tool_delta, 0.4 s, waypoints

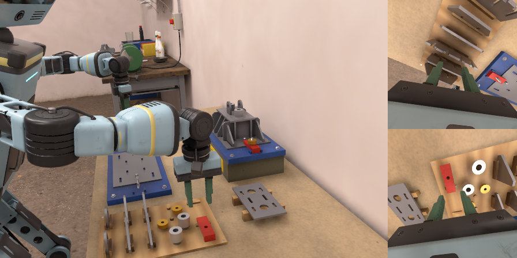R -18 458 746, -1 100 1, -97 0 -24, 39. L -343 408 1476, 0 100 -1, 48 -1 -88, 46. Base. Camera 536, -2 33 94, 100 7 0

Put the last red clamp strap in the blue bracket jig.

R523494518500501500500 L500500500 B500500500
